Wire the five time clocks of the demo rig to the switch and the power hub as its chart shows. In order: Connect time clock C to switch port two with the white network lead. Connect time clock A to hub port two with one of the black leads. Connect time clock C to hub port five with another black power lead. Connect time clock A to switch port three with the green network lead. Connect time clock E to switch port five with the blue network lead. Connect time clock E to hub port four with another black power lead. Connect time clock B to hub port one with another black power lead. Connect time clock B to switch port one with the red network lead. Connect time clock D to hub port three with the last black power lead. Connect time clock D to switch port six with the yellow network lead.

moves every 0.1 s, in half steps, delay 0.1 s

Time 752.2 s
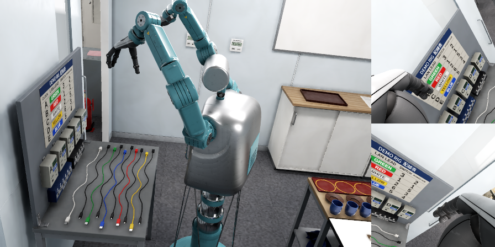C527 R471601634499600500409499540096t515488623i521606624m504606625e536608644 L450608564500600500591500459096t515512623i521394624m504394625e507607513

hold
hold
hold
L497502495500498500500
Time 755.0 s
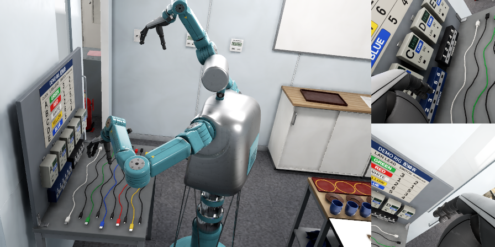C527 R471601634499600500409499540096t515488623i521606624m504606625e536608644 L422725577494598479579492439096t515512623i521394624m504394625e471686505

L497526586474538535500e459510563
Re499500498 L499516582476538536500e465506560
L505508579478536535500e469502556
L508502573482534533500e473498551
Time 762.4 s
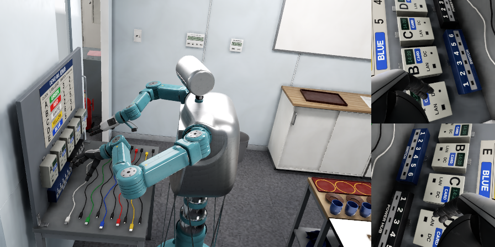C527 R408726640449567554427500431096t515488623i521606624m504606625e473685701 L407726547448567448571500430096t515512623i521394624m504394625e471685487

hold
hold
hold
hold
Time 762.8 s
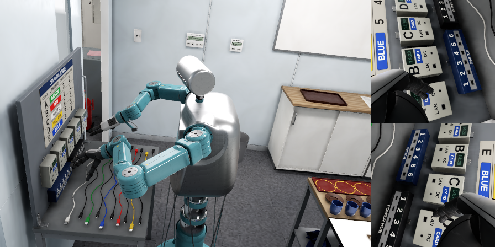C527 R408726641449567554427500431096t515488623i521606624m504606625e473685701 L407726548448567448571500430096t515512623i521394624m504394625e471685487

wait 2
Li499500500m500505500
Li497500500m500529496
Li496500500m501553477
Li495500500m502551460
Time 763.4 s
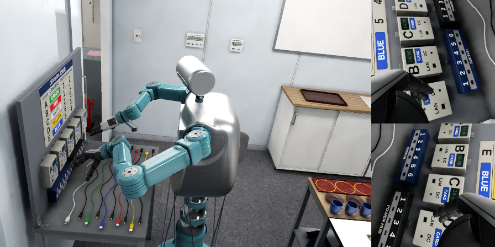C527 R408726641449567554427500431096t515488623i521606624m504606625e473685701 L407726548448567447571500430096t515512623i520394624m504404625e471685487

Lm502530456
Lm501510472
hold
hold
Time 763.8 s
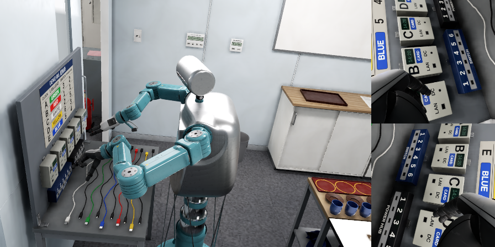C527 R408726641449567554427500431096t515488623i521606624m504606625e473685701 L407726548448567447571500430072t515512623i515395624m506456578e471685487

hold
hold
Ri499500500m500491500
Ri497500500m500470494
Ri495500500m501448474
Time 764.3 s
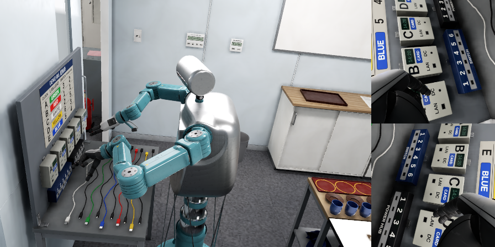C527 R408726641449567554427500431096t515488623i520606624m504593624e473685701 L407726548448567447571500430072t515512623i515395624m506456575e471685487

Ri495500500m502450454
Rm501471458
hold
hold
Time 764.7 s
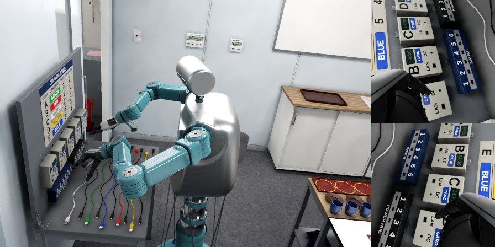C527 R408726641449567554427500431072t515488623i515605624m506544579e473685701 L407726548448567447571500430072t515512623i515395624m506456575e471685487

hold
hold
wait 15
R492518514t500501501i500494502 L491520500500494500500t500499501i500506502
R481536528500502500500t500507502i500487502 L478538498500486500500t500493502i500513502
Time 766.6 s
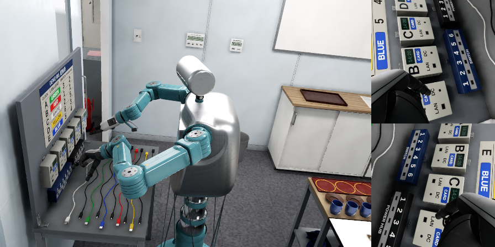C527 R408726641448567554428500431072t515488623i515605624m506543575e473685701 L407726547448567447571500430072t515512623i515395624m506456575e471685487

R469548547500514500500t500511501i500484501 L468548495500476500500t500488501i500516501
R464548559500528500500t500512501i500489500 L461546492500470500500t500487501i500511500
R462548560500534500500t500510500i500491500 L459544488500466500500t500490500i500509499
R464548559500536500500t500510500i500488500 L459542488500466500500i500511500
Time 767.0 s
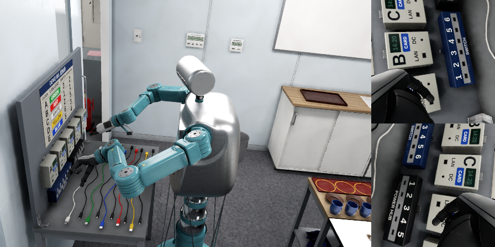C527 R402736652457567560419500442051t515500625i515588626m506543575e474689701 L400736546459567439583500445050t515499626i515412625m506456575e468691494

R469550556500536500500t500510500i500489500 L466546487500466500500t500496498i500512500
R477554554500536500500t500510500i500489500e490520478 L471550484498466501500t500492499i500512500
R485558552500536500500t500509500i500488500 L480556479498468501500t500489500i500512500e489524547
R491560550500536500500t500509500i500494500 L489564476500468500500t500488500i500505500e495526541
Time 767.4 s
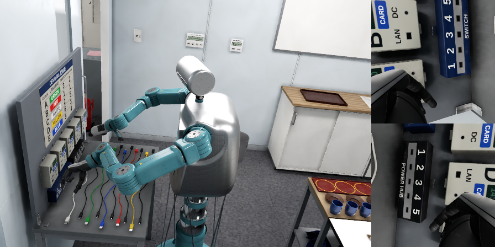C527 R397747664475567570406500466032t515512625i515574626m506543575e473694697 L394746542476567430595500468034t515491624i515426625m506456574e464697505

R500562550500534500500t500509500i500494500 L498568471501468502500t500489500i500505500e502532538
R505564547501534502500t500510500 L506570469500468500500t500490500e506536536
R507560542501532502500t500501499i500494499m500501499 L510564472500472500500t500501500i500502500e507532533
R508556535500526500500t501507498i501491497m500500498 L508558477500478500500t500497500i500507499m500500499e506526528
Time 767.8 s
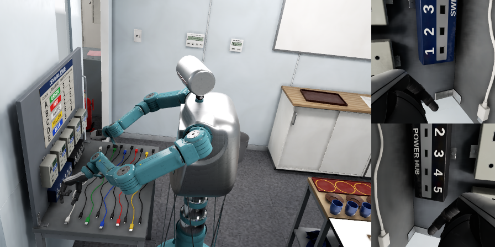C527 R397761675493567574400500491017t515523625i515567626m506543575e472700692 L395761536494567426600500491019t515478624i515432626m506457574e464703513

R501546522500514500500t500501500i500500499m501500500 L501548486500488500500t500498500i500501500m501500500
R494538510t500507499i500497499m500500499 L495538496500496500500t500495500m501500500
R492522502t501511498i501493498m500500497 L494520501t500498500i500499500m500500501
R496508500500500500500t501515496i502487496 Lt501493498i501507498m499500499
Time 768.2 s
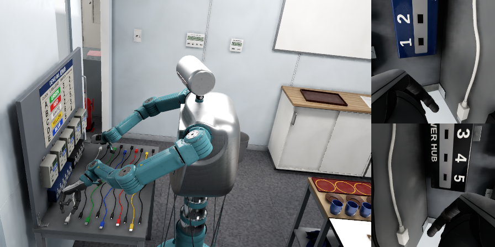C527 R397770679500567574400500500007t516530623i516560624m506543572e472705686 L395770533500567426600500500015t515476624i516434625m507457574e465708520

R500500500t499497501i499507502m500500502 L500500500t500497500i500499500m499500500
Rm500500502
R501502502m500500502 L500504500
R501520502500502500500m500500501 L498520501
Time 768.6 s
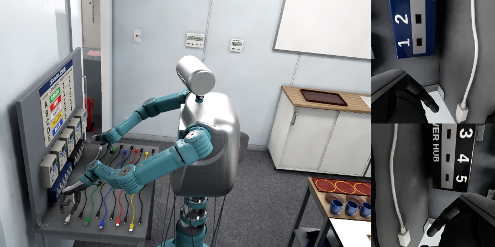C527 R397770679500567574400500501010t515529624i516565625m506543573e472705686 L395770533500567426600500499012t515473624i516434625m506456574e465708520

R502538504 L499536503
R501542502498502501500 L499540503501502502500
R500534500 L500536500
R500524500 L500526500
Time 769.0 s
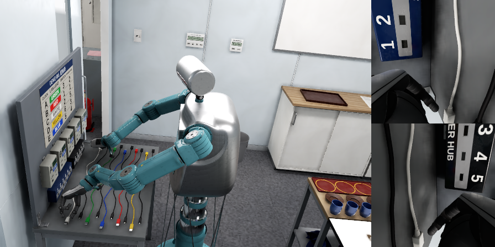C527 R397778680502567574400500502013t515527624i515567625m506543574e472708683 L394777534499567426600500499013t515473624i516434625m506456574e466711523

R500516500 L500514500
L500506500500500500500
R500502500 L500502500
hold
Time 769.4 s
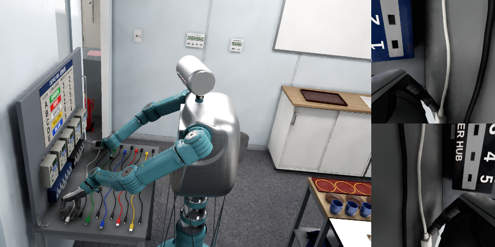C527 R397780680501567574400500502013t515527624i515567625m506543574e472710681 L394780534499567426600500499013t515473624i516434625m506456574e467712525

hold
Rt501503500i500497500 Lt500497500i499502500
Rt500505500i500495500 L500502500t500495500i500504500
R500502500i500495500 Li500505500
Rt500504500i500494500 Lt500495500i500505500
Rt500504500i500494500 Lt500495500i500506500
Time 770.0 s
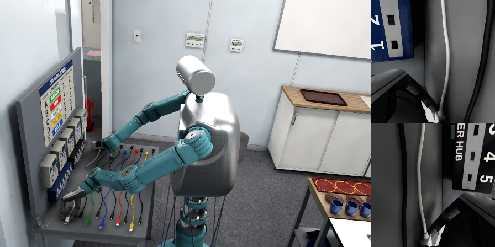C527 R397780680501567574400499502007t515531624i515563626m506543574e472710681 L394780534499567426600500499008t515469624i515436626m506457574e467712525

Ri501493500 Li501506500
Rt501500500i501495499 Lt501499499i501503499
Rt501506498i502491497m500500499 Lt501493498i501508497m500500499
Rt501513496i502486495m500500497 Lt501487495i502514494m500500497
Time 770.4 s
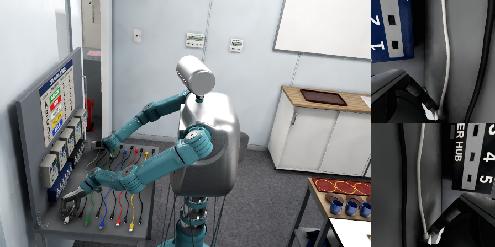C527 R397780680501567574400499502004t515532625i515560627m506543574e472710681 L394780534499567426600501499004t515467625i516439626m506457574e467712525

Rt502518494i503483493 Lt502483494i503517494
Rm500500497 Lt502483494m500500497
Rt502517494i503482493m500500497 Lt502485495i503514495m500500497
Rm500500497 Lt502484495i503516494m500500497
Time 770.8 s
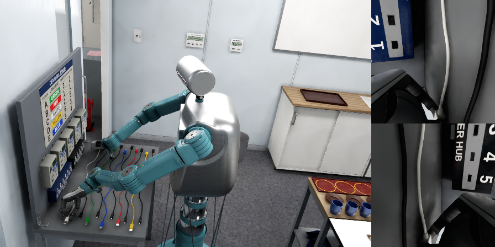C527 R397780680501567574400499502002t515534624i516558626m506544571e472710681 L394780534499567426600501499002t515465624i516441625m506456571e467712525

Rm500500497 L500504500m500500497
Lm500500497
Rm500500497 Lm500500497
hold
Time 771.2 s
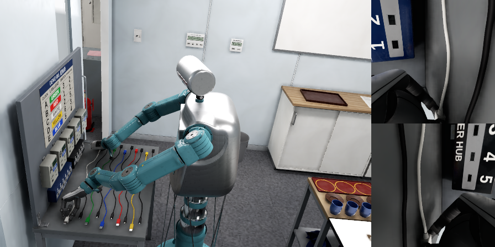C527 R397780680501567574400499502002t515534624i516558626m506544567e472710681 L394780534499567426600501499002t515465624i517441625m506456567e467712525

Rm500500497 Lm500500497
L500502500
R500494500 L500494500
R500484500m500501498 L500484500m500499498
R498470501t502514496i503485495 L500472500t502487495i501513495
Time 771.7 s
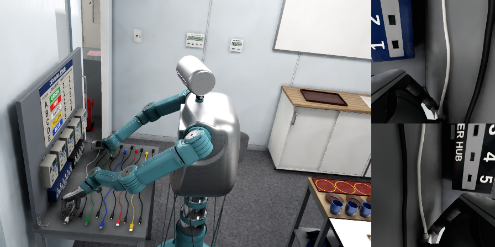C527 R398780679501567574400500502002t515534624i516558626m507544564e472710681 L394780534499567426600500499002t515465624i517441625m506456564e467712525

R500466500t501509498i502490497 L500466500t502492497i500508497
R500476500t501507498i502492497 L500476500t502493498i500507498
Rt501508498i501492497
Lt501493498i501507498
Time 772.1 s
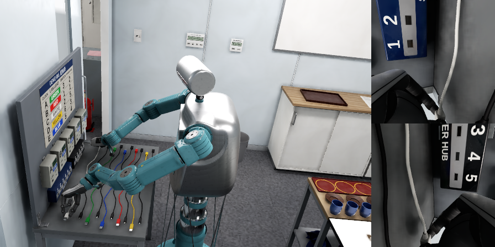C527 R397774680501567574400499502003t515533624i517558626m507545563e472708684 L395774534499567426600501499003t515466624i516441625m506455562e466710521

hold
R499496498 L499496498
R495482487502494499500 L497482495500502500500
R490466474502488499500 L496470493500508500500e494480472
